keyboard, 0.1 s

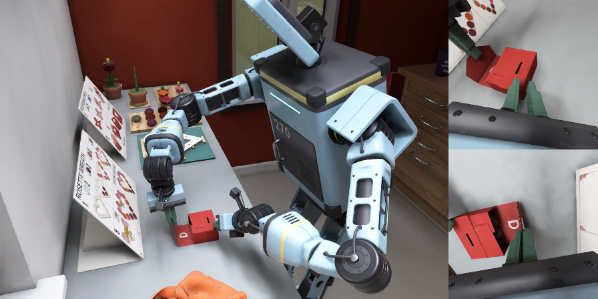R -178 798 950, 12 99 2, -96 12 -23, 2. L -29 801 941, -53 60 60, 84 32 43, 15. Base. Camera 860, -1 49 87, 100 2 0

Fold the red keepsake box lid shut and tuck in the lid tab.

R> a1 r2 z40 L> x1
